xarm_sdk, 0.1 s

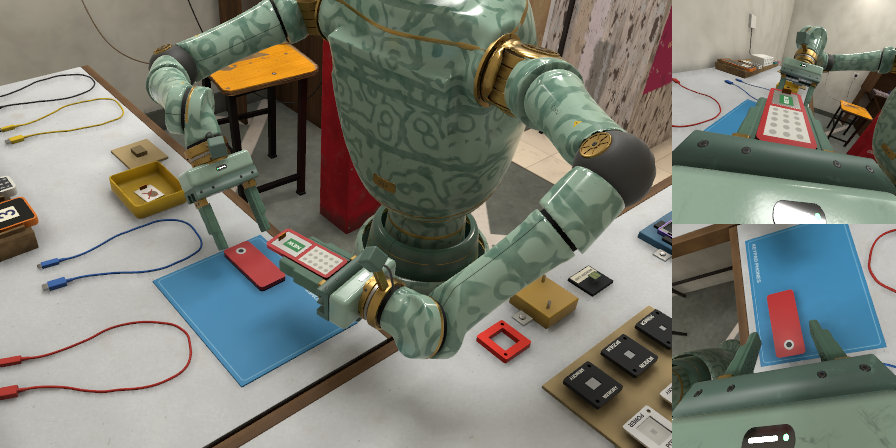R 535 26 53, 6 64 -77, 100 -10 0, 68. L 552 185 112, 11 -99 0, -99 -11 2, 48. Base. Camera 1046 725 717, -58 -56 -60, -71 70 3
right.set_servo_cartesian([534.9, 26.2, 53.2, -179.7, -39.9, 84.1])
right.set_gripper_position(527)
left.set_servo_cartesian([552.3, 185.0, 111.5, 88.0, -88.7, 8.2])
left.set_gripper_position(368)
base.move(0.0, 0.0, 0.0)

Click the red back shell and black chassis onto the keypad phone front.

right.set_servo_cartesian([537.1, 41.5, 41.2, -179.7, -39.9, 84.1])
left.set_servo_cartesian([552.4, 185.1, 111.6, 89.1, -88.9, 7.0])
left.set_gripper_position(289)
base.move(-0.1, 0.0, 0.0)
